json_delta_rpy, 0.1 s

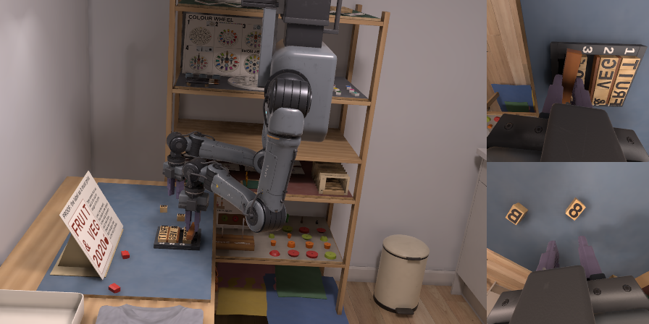R 399 -268 82, 0 0 -100, 82 -57 0, 33. L 304 -8 76, 0 1 -100, 100 -10 0, 19. Base. Camera 158 1669 920, -1 -94 -33, -100 -2 8

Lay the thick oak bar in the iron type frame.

{"left": {"position": {"x": -2.6, "y": -4.3, "z": -1.5}, "rotation": {"roll": -0.3, "pitch": -0.1, "yaw": 2.2}, "grip": 0.12}}
